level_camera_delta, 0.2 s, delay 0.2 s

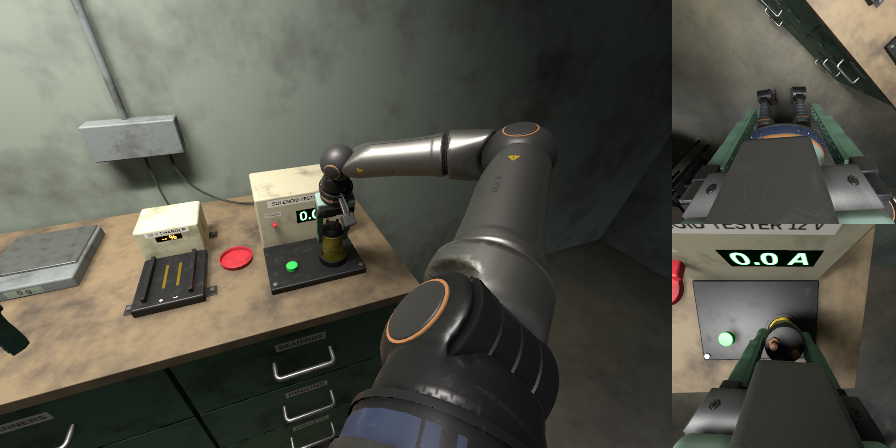R -9 443 565, -5 97 26, 98 0 22, 50. L -258 188 81, 0 100 0, 45 0 89, 80. Camera 1356, 0 58 81, 100 0 0

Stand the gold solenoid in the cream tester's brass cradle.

R500507500500500500490 L500500499
